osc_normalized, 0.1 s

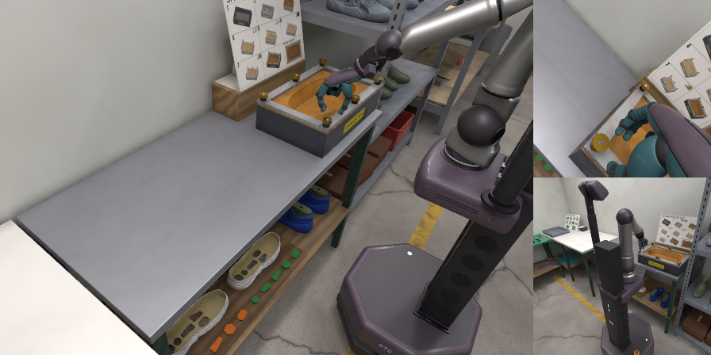R 441 144 983, 0 0 -100, 97 24 0, 37, tips 15 21 124, 23 73 126, 6 73 125, -10 40 66, -22 40 59. Base. Camera 57 1066 1509, 42 -64 -64, -81 -59 7

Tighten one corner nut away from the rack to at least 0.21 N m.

[0.000, 0.033, -0.013, -0.002, 0.000, 0.106, 0.24, 0.000, 0.000, 0.000, 0.000, 0.000, 0.000, 0.000, 0.000, 0.000, 0.000, 0.000, 0.000, 0.000, 0.000, 0.000, 0.000, 0.000, 0.000]
